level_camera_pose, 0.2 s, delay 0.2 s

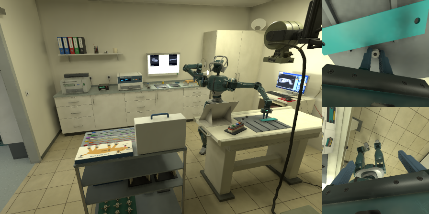R 497 447 2244, 0 100 0, -77 0 64, 110. L 1282 853 1924, 0 100 0, -97 0 23, 19. Base. Camera 876, 0 34 94, 100 1 0
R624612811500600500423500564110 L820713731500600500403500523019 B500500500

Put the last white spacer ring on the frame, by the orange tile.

L810703725500600500405500530011
